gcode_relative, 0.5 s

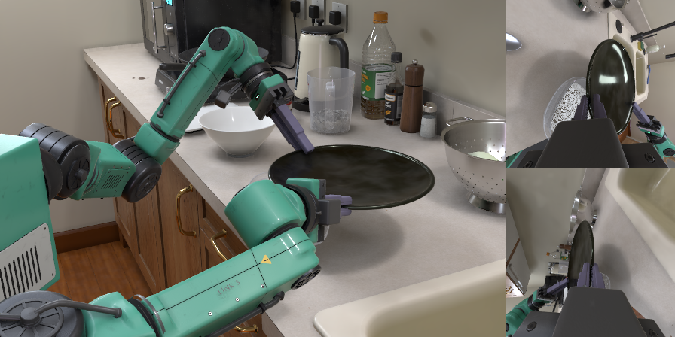R 470 341 1049, 18 92 -34, 8 -36 -93, 4. L 346 544 1050, 68 -30 -67, 53 -44 73, 10. Camera 681 -490 1459, -36 85 -38, 93 38 -3

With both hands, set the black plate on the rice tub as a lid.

T1 G91 G1 X-66.6 Y21.3 Z-2.5 A0.6 B-0.7 C6.7 S0.0
T2 G91 G1 X-91.0 Y4.6 Z-2.6 A0.9 B-1.2 C7.2 S0.0
